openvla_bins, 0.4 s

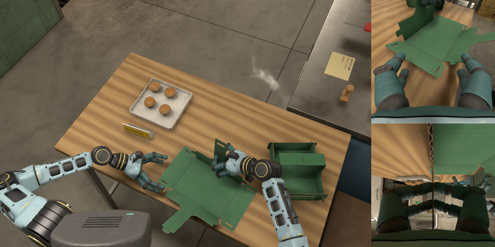R 107 125 1183, -66 -9 75, -57 71 -42, 0, tips 19 -6 107, 19 6 107, -19 6 107, -19 -6 107. L -90 181 1195, 88 33 34, -7 79 -60, 104, tips 19 60 131, 19 -60 131, -19 -60 131, -19 60 131. Base. Camera 1159, -3 -53 -85

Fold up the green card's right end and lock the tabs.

128 128 128 128 128 128 0 128 128 128 128 128 128 128 128 128 128 128 128 126 133 133 127 126 126 238 128 128 128 128 128 128 128 128 128 128 128 128 128 128 128
